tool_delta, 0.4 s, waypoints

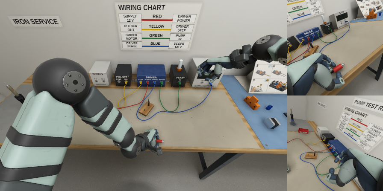R 239 312 404, -40 90 -18, -42 0 91, 11, tips 14 22 90, 14 57 92, 6 36 62, -9 33 55. L 68 570 257, 50 86 -6, -14 1 -99, 11, tips 15 -23 90, 14 -57 91, 5 -36 62, -8 -34 56. Base. Head 0 45. Camera 568, 0 71 70, 100 0 0

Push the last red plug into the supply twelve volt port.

R500500500500500500501t500500501m500501499r500500500 L499500502499500501493t499495500i500505500m500500500r500500500 B500499500
